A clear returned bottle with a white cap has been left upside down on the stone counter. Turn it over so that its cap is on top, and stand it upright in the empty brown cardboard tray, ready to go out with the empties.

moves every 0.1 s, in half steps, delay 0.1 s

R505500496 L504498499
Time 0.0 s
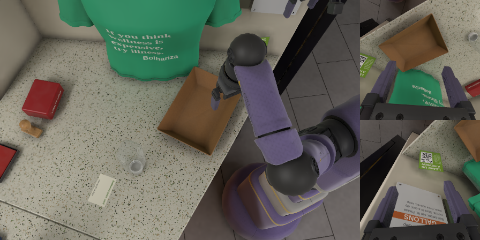C566 R582655401500600500410500456068e628626374 L531655332500600500410500457068e551625282

L499508496498502501500
R506500498 L491522490494504502500
L476544482489508505500
L462570472481514508500
L454590460472520511500
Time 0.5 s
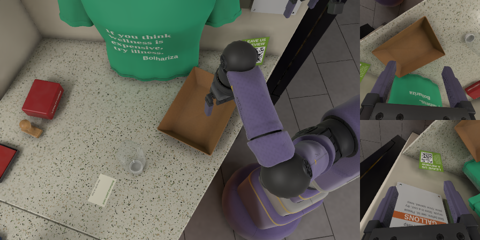C566 R582655401500600500410500456068e628626374 L526663330497600493408495461068e549627282

L451596448462524514500
L451594435455526516500e478518509
L453590427450526515500e483512512
L457582419446528516500e482510516
L459576414444530517500e481510520
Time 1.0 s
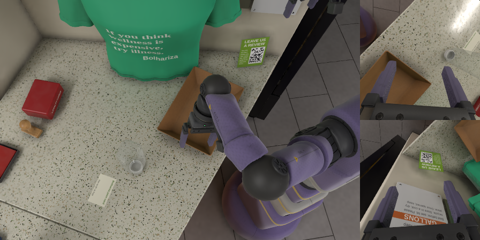C566 R582655401500600500410500456068e628626374 L512689313480589458404474490068e542634282

L460570410443534517500
L460562410441538518500
L460554416441546520500
L460546424442554522500
L460536445446562523500
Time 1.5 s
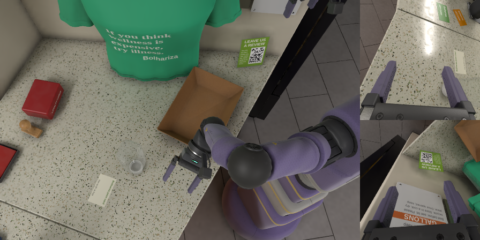C566 R582655401500600500410500456068e628626374 L501706292451556433413466535068e536638288

L458524473453572523500
L462514505461578522500
L466506533467582521500
L468502554471584521500
L470498568473582523500
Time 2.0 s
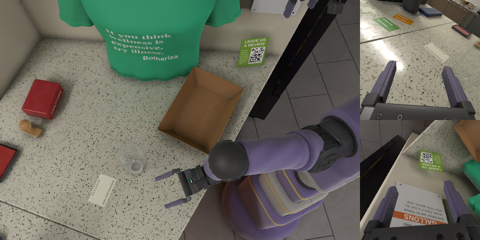C566 R582655401500600500410500456068e628626374 L489713290405515474472481594068e528650294

L477498568477574520500
L487498560480560517500
L493498546487544512500
L496496528492528509500
L500496515495516506500
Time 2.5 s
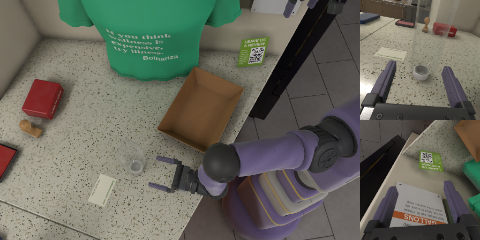C566 R582655401500600500410500456068e628626374 L484713306404501527527498596068e526657295

hold
hold
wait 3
L504494499
hold
hold
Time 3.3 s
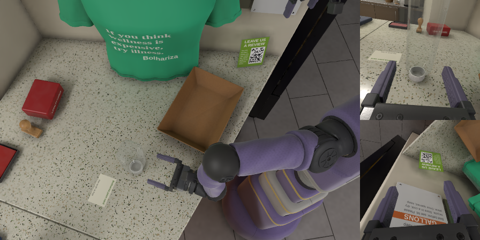C566 R582655401500600500410500456068e628626374 L484713307405500532532500595068e526657295

L500498500
L485502507
L469508514
L451518519
L441526520
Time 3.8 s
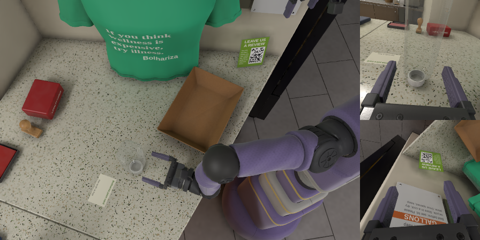C566 R582655401500600500410500456068e628626374 L480714309405500532532500595068e526658295

L445522519
L454514514
L469504509
L485498505
L494496502
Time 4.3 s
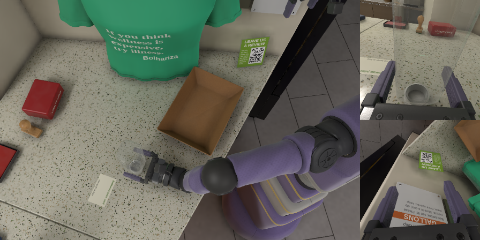C566 R582655401500600500410500456068e628626374 L465719313405499532532500595068e526666290

hold
hold
L504498499499500498497
hold
L504496499500500500497
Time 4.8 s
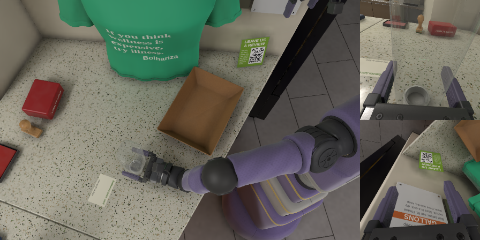C566 R582655401500600500410500456068e628626374 L464719314405501532532500595065e526666290

hold
L503498497501500502497
hold
L504496499500500500497
hold
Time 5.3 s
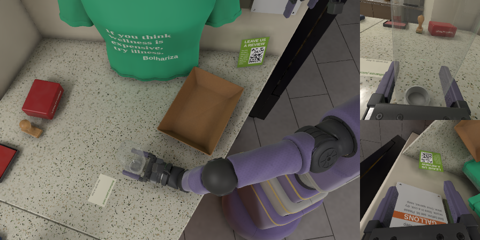C566 R582655401500600500410500456068e628626374 L464719314405500532532500595057e526666289

L504496499500500500497
hold
L504498499500500500497
hold
L504498499500500500497
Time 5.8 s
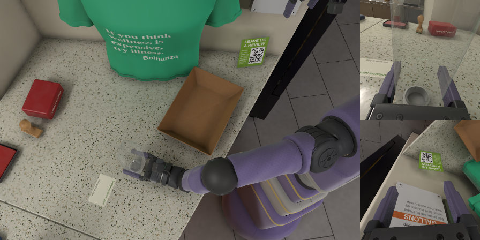C566 R582655401500600500410500456068e628626374 L464719314405500532532500595054e526666290

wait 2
L504486499
L504472501499502502500e495474525
L510456512490506514500
L518446524477512526500
L526440538465518542500
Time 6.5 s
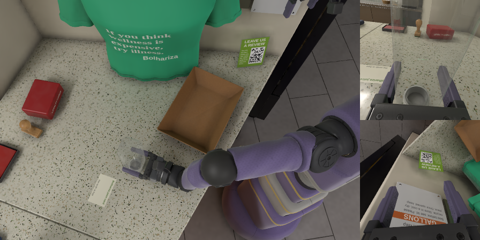C566 R582655401500600500410500456068e629626374 L465714315406498534534505594054e526661294

R505500496 L534438550458524555500
L542442556453524560500
L547448557455522564500e498502513
L551454558458522567500e501506489
L555456557458520569500e503504476
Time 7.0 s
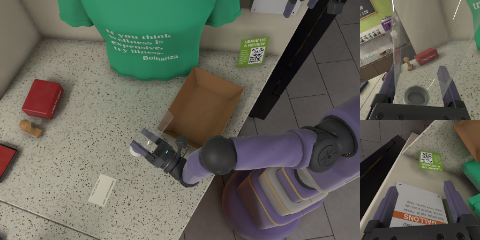C566 R582655401500600500410500456068e628626374 L474699328423473557535557575054e525658299

L560458553461518570500e503504476
L562462554463518572500e503502482
L564466552466518575500e503498489
L565470549469518576500e501494498
L566474547471518576500e501486510
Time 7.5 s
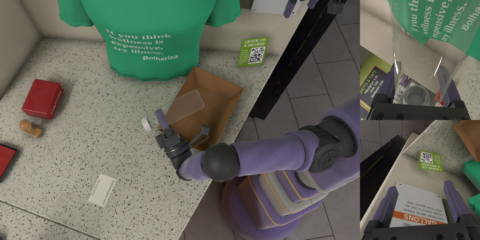C566 R582655401500600500410500456068e628626374 L489689344459457580494589544054e526657295

L566478545471516578500e502484508
L567482540474516581500
L565484537479518582500
L565488535481518581500
L562492531483516581500
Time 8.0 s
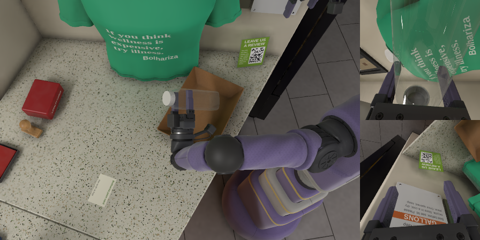C566 R582655401500600500410500456068e628626374 L506684355503465594437572529054e527651298

L558496526485516582500e512462534
L553498522486516579500e515460537
L544500516491514566500e515468523
L535500510495512552500e512480498
L523500506496508537500e507490489
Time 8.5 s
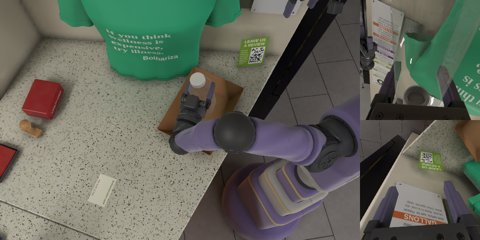C566 R582655401500600500410500456068e628626374 L519684362532489594408522533054e531640306

L513498502498504521500e502496491
L508498500498502509500e499500496
hold
hold
hold
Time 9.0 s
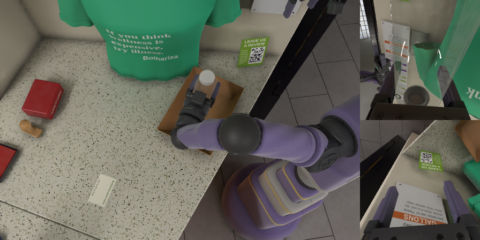C566 R582655401500600500410500456068e628626374 L523684364538500592408500538054e533637304

hold
hold
hold
L506498498
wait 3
L502512499
L502526499
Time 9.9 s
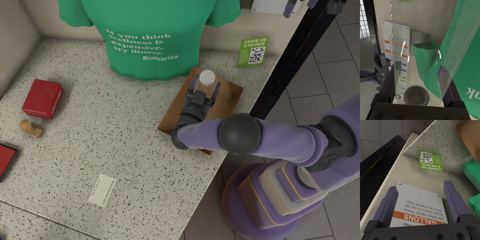C566 R582655401500600500410500456068e628626374 L523684364538500592408500538054e533637304

L501540498
L501548498
L502546499
L504538499499500502500e485536507
L506526498
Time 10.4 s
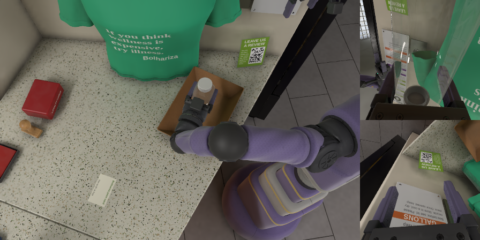C566 R582655401500600500410500456068e628626374 L523695364538499592408500538054e528647303

L504516499
L503508497
L503502497
hold
hold
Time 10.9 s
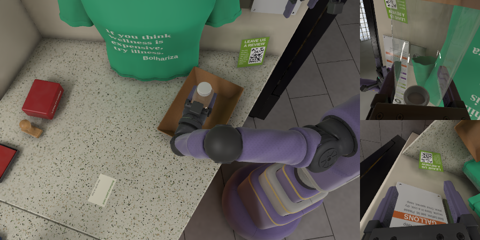C566 R582655401500600500410500456068e629626374 L523700364538500592408500538054e527650303

L504496499500500500514
L504494499
L502482493
L500466487
L494444475
L488430460e522452497
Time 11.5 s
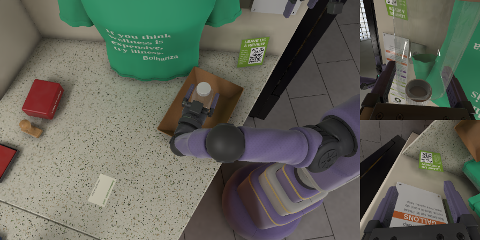C566 R582655401500600500410500456068e628626374 L522698363538500592408500538068e528647303

L484432446e522458496
L481440443e519472480
L483456451e511490467
L488474462
L496488478
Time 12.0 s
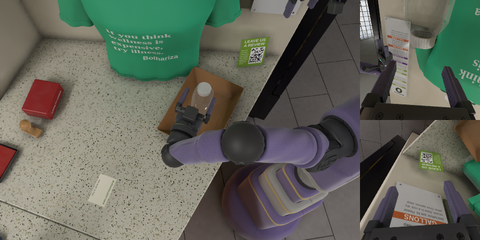C566 R582655401500600500410500456068e628626374 L517681351538501593407500538068e534636298

L502494493
hold
hold
hold
hold
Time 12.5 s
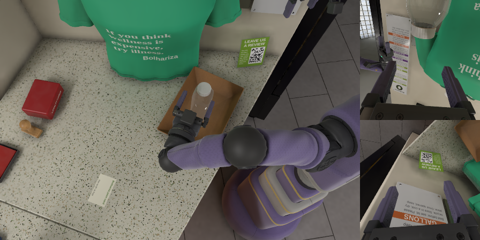C566 R582655401500600500410500456068e628626374 L516679347538500592408500538068e534636297

hold
hold
hold
hold
hold
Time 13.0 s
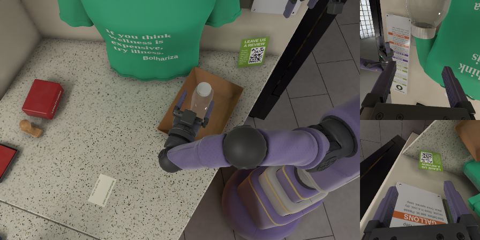C566 R582655401500600500410500456068e628626374 L516679347538500592408500538068e534636297

hold
hold
hold
hold
hold
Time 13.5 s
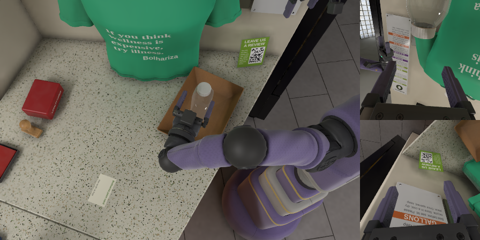C566 R582655401500600500410500456068e628626374 L516679347538500592408500538068e534636297

done
